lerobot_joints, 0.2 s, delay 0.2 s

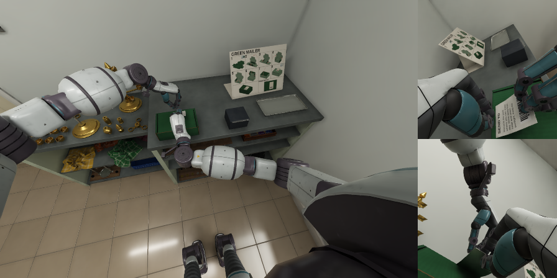R joints 43 25 -69 105 -63 -73 90, 691 19 135, 88 -8 -48, 47 -4 88, 0, tips 22 47 153, 30 64 155, 6 65 155. L joints 88 33 -85 79 100 -48 -37, 782 25 137, 0 -6 -100, -30 95 -5, 0, tips 21 -49 153, 30 -64 154, 6 -63 154. Torso joints 529. Base. Camera 145 -18 693, 54 -13 -83, -24 -97 0
{"right_j1.pos": 43.4, "right_j2.pos": 25.1, "right_j3.pos": -69.1, "right_j4.pos": 105.4, "right_j5.pos": -63.4, "right_j6.pos": -73.0, "right_j7.pos": 90.1, "right_grip.pos": 0, "right_thumb_x.pos": 21.8, "right_thumb_y.pos": 47.4, "right_thumb_z.pos": 152.6, "right_index_x.pos": 29.8, "right_index_y.pos": 63.7, "right_index_z.pos": 154.6, "right_middle_x.pos": 6.1, "right_middle_y.pos": 64.8, "right_middle_z.pos": 154.9, "left_j1.pos": 88.0, "left_j2.pos": 33.1, "left_j3.pos": -85.2, "left_j4.pos": 78.5, "left_j5.pos": 100.3, "left_j6.pos": -48.3, "left_j7.pos": -36.8, "left_grip.pos": 0, "left_thumb_x.pos": 20.8, "left_thumb_y.pos": -49.2, "left_thumb_z.pos": 152.8, "left_index_x.pos": 29.7, "left_index_y.pos": -64.2, "left_index_z.pos": 154.3, "left_middle_x.pos": 5.9, "left_middle_y.pos": -63.4, "left_middle_z.pos": 153.5, "t1.pos": 529.4, "forward.pos": 0.0, "left.pos": 0.0, "turn_left.pos": 0.0}

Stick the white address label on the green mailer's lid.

{"right_j1.pos": 42.0, "right_j2.pos": 25.0, "right_j3.pos": -70.1, "right_j4.pos": 103.9, "right_j5.pos": -65.6, "right_j6.pos": -73.4, "right_j7.pos": 92.4, "right_grip.pos": 0, "right_thumb_x.pos": 22.5, "right_thumb_y.pos": 55.5, "right_thumb_z.pos": 150.2, "right_index_x.pos": 29.1, "right_index_y.pos": 58.0, "right_index_z.pos": 152.0, "right_middle_x.pos": 5.7, "right_middle_y.pos": 63.1, "right_middle_z.pos": 153.2, "left_j1.pos": 87.3, "left_j2.pos": 32.7, "left_j3.pos": -86.0, "left_j4.pos": 79.5, "left_j5.pos": 98.9, "left_j6.pos": -46.8, "left_j7.pos": -35.4, "left_grip.pos": 0, "left_thumb_x.pos": 21.3, "left_thumb_y.pos": -51.8, "left_thumb_z.pos": 152.1, "left_index_x.pos": 29.4, "left_index_y.pos": -61.7, "left_index_z.pos": 153.5, "left_middle_x.pos": 5.9, "left_middle_y.pos": -63.5, "left_middle_z.pos": 153.5, "t1.pos": 529.3, "forward.pos": 0.1, "left.pos": 0.1, "turn_left.pos": 0.0}
